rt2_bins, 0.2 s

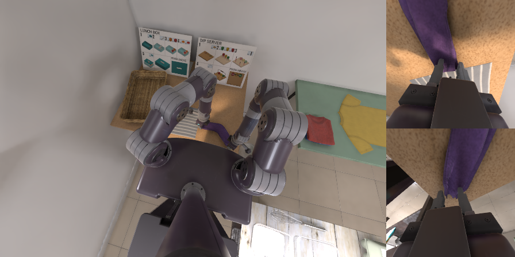R 269 -185 827, 0 0 -100, 92 -40 0, 34. L 367 41 826, 0 0 -100, -91 41 0, 34. Base. Camera -2 12 1697, 35 9 -93, 25 -97 0

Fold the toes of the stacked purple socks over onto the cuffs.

0 122 131 138 128 128 128 162 122 131 138 128 128 128 162 128 128 128
